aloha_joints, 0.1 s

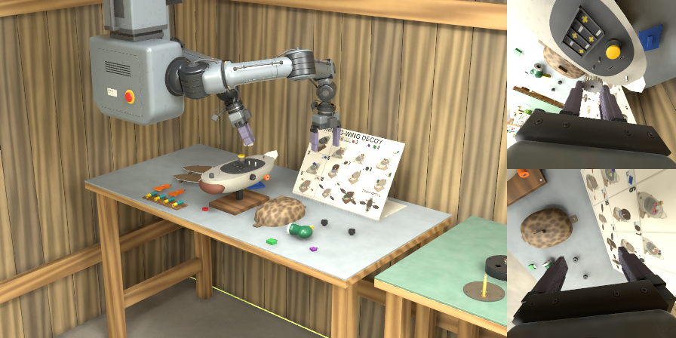R joints 104 50 -119 81 -74 12 -137, 540 -400 1054, -1 0 -100, 98 -21 -1, 94. L joints 88 6 -97 102 -61 -15 123, 406 -138 1053, 16 -38 -91, 87 50 -5, 33. Torso joints 767. Base. Camera -1667 -2050 1941, 70 64 -34, 67 -74 -1
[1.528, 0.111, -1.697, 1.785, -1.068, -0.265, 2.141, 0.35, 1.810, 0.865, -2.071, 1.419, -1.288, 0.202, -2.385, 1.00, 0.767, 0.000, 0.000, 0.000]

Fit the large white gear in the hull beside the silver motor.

[1.485, 0.062, -1.769, 1.700, -1.031, -0.320, 2.088, 0.00, 1.811, 0.866, -2.070, 1.419, -1.288, 0.203, -2.386, 1.00, 0.766, 0.000, 0.000, 0.000]
